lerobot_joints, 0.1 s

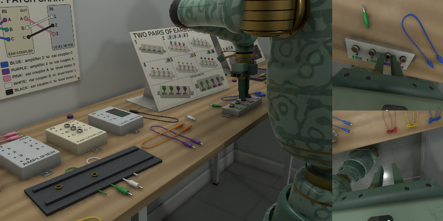R joints 127 100 -106 134 138 -125 63, 308 -415 193, 1 1 -100, 26 -97 -1, 25. L joints 97 -1 -109 93 117 -85 132, 377 -63 44, -10 1 -100, 25 -97 -4, 19. Torso joints 286. Base. Camera -367 832 405, 76 -55 -35, -59 -81 0
{"right_j1.pos": 126.6, "right_j2.pos": 100.4, "right_j3.pos": -106.1, "right_j4.pos": 134.0, "right_j5.pos": 138.0, "right_j6.pos": -124.7, "right_j7.pos": 63.4, "right_grip.pos": 22, "left_j1.pos": 97.4, "left_j2.pos": -1.1, "left_j3.pos": -108.7, "left_j4.pos": 92.8, "left_j5.pos": 117.5, "left_j6.pos": -85.2, "left_j7.pos": 132.4, "left_grip.pos": 17, "t1.pos": 286.3, "forward.pos": 0.0, "left.pos": 0.0, "turn_left.pos": 0.0}

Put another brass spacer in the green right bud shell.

{"right_j1.pos": 126.6, "right_j2.pos": 100.5, "right_j3.pos": -106.1, "right_j4.pos": 134.1, "right_j5.pos": 138.0, "right_j6.pos": -124.7, "right_j7.pos": 63.4, "right_grip.pos": 22, "left_j1.pos": 99.7, "left_j2.pos": -0.2, "left_j3.pos": -107.8, "left_j4.pos": 94.6, "left_j5.pos": 119.8, "left_j6.pos": -86.2, "left_j7.pos": 133.1, "left_grip.pos": 20, "t1.pos": 286.3, "forward.pos": 0.0, "left.pos": 0.1, "turn_left.pos": 0.0}
